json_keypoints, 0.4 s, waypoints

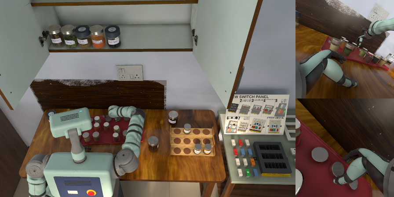R 661 -69 763, 0 0 -100, 100 0 0, 58, tips 12 4 105, 18 74 105, 3 74 106. L 347 85 748, 24 -91 -34, -97 -26 0, 66, tips 13 0 104, 18 -78 106, 3 -78 105. Base. Camera -560 -409 2267, 68 5 -73, 4 -100 -4
{"right": {"points": [661.7, -69.7, 882.5, 622.2, -69.3, 762.7, 700.0, -69.5, 762.3], "thumb": [12.2, 3.7, 104.7], "index": [18.2, 73.9, 105.3], "middle": [3.1, 74.4, 105.6]}, "left": {"points": [318.4, 194.0, 788.6, 305.9, 73.9, 747.8, 388.7, 96.0, 747.5], "thumb": [12.6, 0.1, 104.4], "index": [17.6, -78.1, 105.7], "middle": [3.2, -78.5, 105.0]}, "base": [0.0, 0.0, 0.000]}

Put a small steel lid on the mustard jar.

{"right": {"points": [662.1, -69.4, 858.8, 627.8, -69.4, 738.9, 695.6, -69.3, 738.7], "thumb": [12.2, 7.7, 104.7], "index": [18.1, 67.5, 105.3], "middle": [3.1, 68.2, 105.6]}, "left": {"points": [318.2, 193.8, 788.9, 305.6, 73.8, 748.0, 388.6, 95.9, 747.7], "thumb": [12.6, 0.6, 104.4], "index": [17.5, -78.7, 105.6], "middle": [3.2, -79.0, 105.5]}, "base": [0.0, 0.1, 0.000]}
